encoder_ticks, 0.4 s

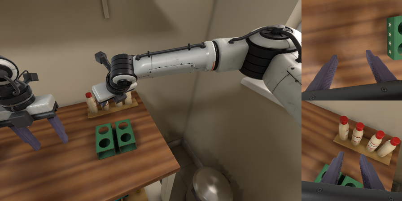R joints 103 20 -105 93 66 -56 63, 615 3 1006, 60 24 -76, 37 -93 0, 40. L joints 102 39 -102 90 -81 85 -129, 507 204 966, 0 0 -100, 2 -100 0, 71. Torso joints 370. Base. Camera 152 -26 1351, 75 -24 -62, -31 -95 0
3217,2277,857,3106,2797,1411,2761,40,3211,2492,888,3077,1131,3020,580,71,370,0,0,2048

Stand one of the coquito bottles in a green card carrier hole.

3163,2182,890,2848,2856,1480,2577,40,3215,2559,887,3094,1123,3033,533,70,370,0,0,2048
